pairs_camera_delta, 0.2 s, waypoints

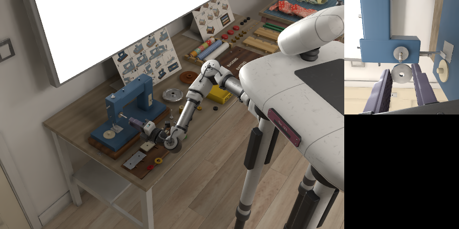R -175 37 1603, -80 -40 45, 16 59 79, 29. Base. Camera 1266, 0 -75 -66

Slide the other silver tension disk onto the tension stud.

position x=-11 y=-12 z=+11 rotation rx=-0.1 ry=+0.0 rz=+0.0 grip=-5
